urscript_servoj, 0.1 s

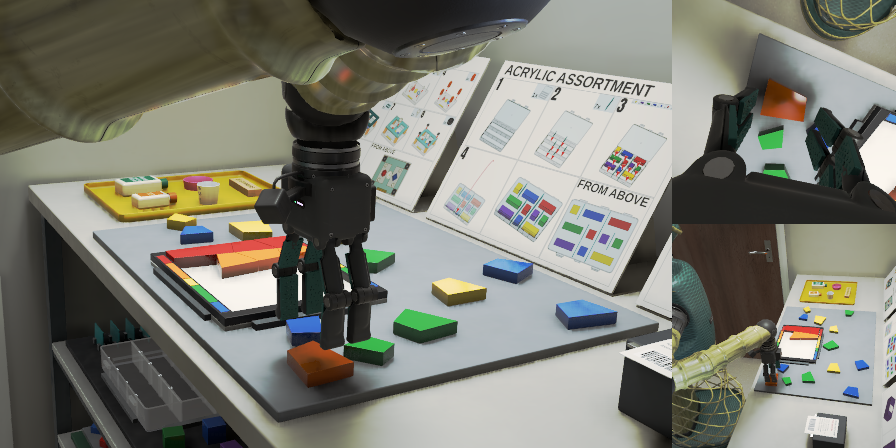R joints 145 67 34 135 -79 -74 -114, 511 -327 920, 1 0 -100, 17 99 0, 71. Torso joints 559. Base. Camera -28 -915 1236, 66 70 -27, 73 -68 3
servoj([2.5352, 1.1731, 0.5888, 2.3504, -1.3780, -1.2995, -1.9922])
rq_move(93)
set_torso([0.559])
set_base([0.000, 0.000, 0.0000])

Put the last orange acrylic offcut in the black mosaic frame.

servoj([2.5268, 1.1687, 0.5846, 2.3512, -1.3870, -1.2918, -1.9872])
set_base([0.000, 0.000, -0.0002])
